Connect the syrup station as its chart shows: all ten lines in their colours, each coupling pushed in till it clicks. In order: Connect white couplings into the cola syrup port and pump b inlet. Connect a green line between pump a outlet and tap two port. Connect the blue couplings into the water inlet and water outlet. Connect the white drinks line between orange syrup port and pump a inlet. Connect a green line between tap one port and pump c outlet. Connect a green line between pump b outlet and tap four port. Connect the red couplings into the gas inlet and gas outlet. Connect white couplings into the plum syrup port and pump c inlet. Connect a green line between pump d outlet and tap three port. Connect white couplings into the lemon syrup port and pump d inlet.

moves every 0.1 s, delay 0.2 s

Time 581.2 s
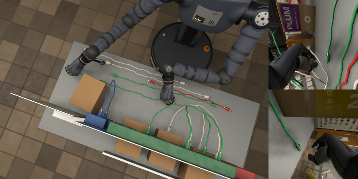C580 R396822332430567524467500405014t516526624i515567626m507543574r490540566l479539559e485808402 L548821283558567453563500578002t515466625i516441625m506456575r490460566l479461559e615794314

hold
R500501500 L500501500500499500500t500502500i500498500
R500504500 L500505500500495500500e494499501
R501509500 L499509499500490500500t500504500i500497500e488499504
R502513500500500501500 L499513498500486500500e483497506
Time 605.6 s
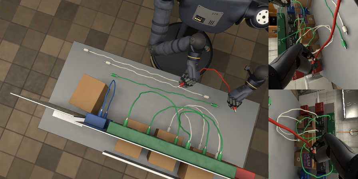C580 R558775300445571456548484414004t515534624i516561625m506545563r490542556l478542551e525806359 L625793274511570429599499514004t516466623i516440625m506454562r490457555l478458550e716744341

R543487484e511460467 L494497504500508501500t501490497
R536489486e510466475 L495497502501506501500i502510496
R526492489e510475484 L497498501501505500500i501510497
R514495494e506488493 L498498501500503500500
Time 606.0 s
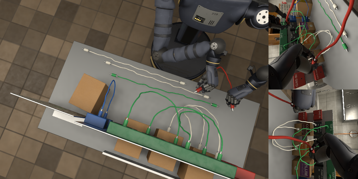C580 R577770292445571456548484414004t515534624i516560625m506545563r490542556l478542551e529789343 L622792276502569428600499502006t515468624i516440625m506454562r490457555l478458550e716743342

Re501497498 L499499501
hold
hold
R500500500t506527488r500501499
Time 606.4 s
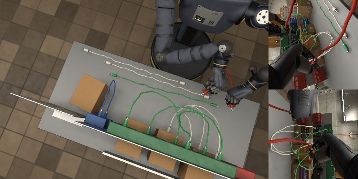C580 R582768290445572456548484414004t515534624i516560625m506545563r490542556l478542551e532782338 L621791276499570428600500498006t515468624i516440625m506454562r490457555l478458550e716743343

hold
hold
hold
B501500501
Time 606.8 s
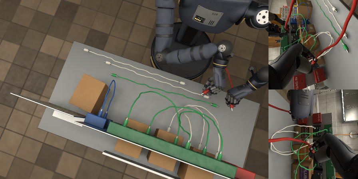C580 R582768290446572456548484414004t516534624i516561625m506545563r490543556l478542551e532782338 L621791276499570428600500498006t515468624i516440625m506454562r490457555l478458550e716743343

B506500510
B516500527
L501501499 B526501545
R501502497 B533502556
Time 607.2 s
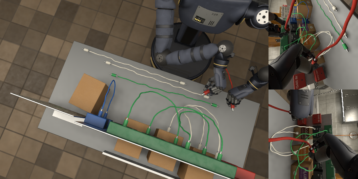C580 R584768289447572455550483415004t517534624i516561625m506545563r490543556l478542551e532782337 L624791276501570428600499501006t515468624i516440625m506454562r490457555l478458550e717743343

R502501498t503527488 B536502559
L501500500 B534502555
L500499501 B528501546
R499499502 B519500530
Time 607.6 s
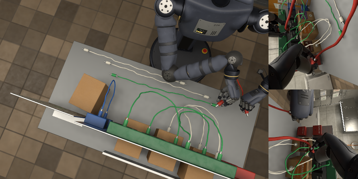C580 R602768275455572447564484424004t516534624i516561625m506545563r490543556l478542551e541782316 L642792268513570429599500517006t515468624i516440625m506454562r490457555l478458550e722743351

B508500513
R497499501 L497498501
hold
hold
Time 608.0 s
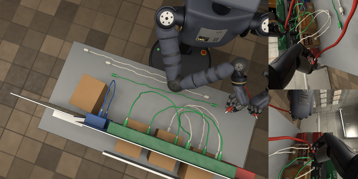C580 R609769269459572444569484429004t516534624i516561625m506545563r490543556l478542551e548782303 L651792266518570431597500524006t515468624i516440625m506454562r490457555l478458550e725743356

hold
hold
hold
hold
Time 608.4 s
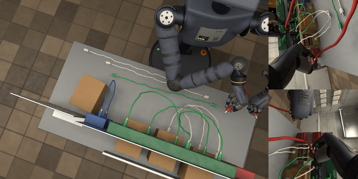C580 R609768270459572443569484429004t516534624i516561625m506545563r490543556l478542551e548782303 L650791266518570431597499525006t515468624i516440625m506454562r490457555l478458550e725743355

hold
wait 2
Rt502527489
hold
hold
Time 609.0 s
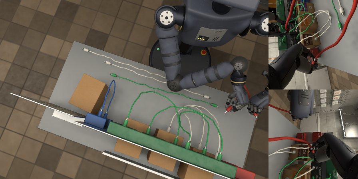C580 R609768270459572443569484429004t516534624i516561625m506545563r490543556l478542551e548782303 L651791266518570431597500525006t515468624i516440625m506454562r490457555l478458550e725743355

hold
hold
hold
hold
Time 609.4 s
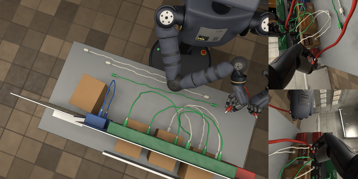C580 R609768270459572443569484429004t515534624i516560625m506545563r490543556l478542551e548782303 L651791266518570431597499525006t515468624i516440625m506454562r490457555l478458550e725743355

hold
hold
hold
hold
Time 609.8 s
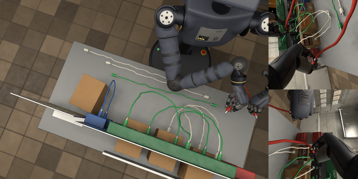C580 R609768270459572443569484429004t514534624i516560625m506545563r490543556l478542551e548782303 L651791266518570431597499525006t515468623i516440625m506454562r490457555l478458550e725743355

hold
Rt506527488
hold
hold
